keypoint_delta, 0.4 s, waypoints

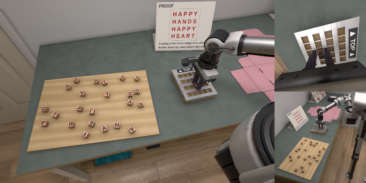R 267 564 427, 1 100 -3, -23 3 97, 26. Base. Camera 612, 0 83 56, 100 0 0

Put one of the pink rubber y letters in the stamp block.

R476472488504501495495501503
